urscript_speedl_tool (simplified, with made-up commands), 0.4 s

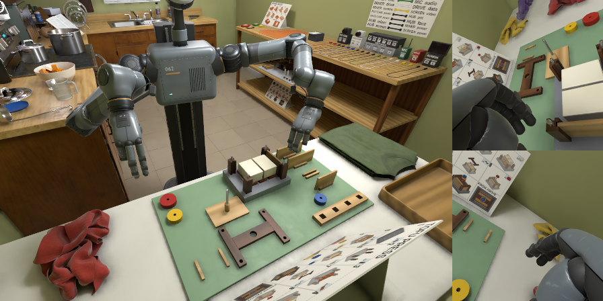R -242 419 516, 0 100 0, 31 0 -95, 96, tips 16 -12 122, 29 106 123, 6 107 124, -13 40 66. L 252 493 696, 0 100 1, 51 -1 86, 34, tips 17 -21 124, 26 -72 125, 6 -72 125, -13 -40 66. Camera 672, 0 60 80, 100 0 0

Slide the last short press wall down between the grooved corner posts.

right: speedl(in_tool([0.000, 0.000, 0.000, 0.00, 0.00, 0.00]), a=5)
right: rq_move(0)
right: set_thumb([0.000, 0.000, 0.000])
right: set_index([0.000, 0.000, 0.000])
right: set_middle([0.000, 0.000, 0.000])
right: set_ring([0.000, 0.000, 0.000])
left: speedl(in_tool([-0.091, 0.016, 0.006, 0.02, 0.00, -0.74]), a=5)
left: rq_move(164)
left: set_thumb([0.000, 0.000, 0.000])
left: set_index([0.000, 0.000, 0.000])
left: set_middle([0.000, 0.000, 0.000])
left: set_ring([0.000, 0.000, 0.000])
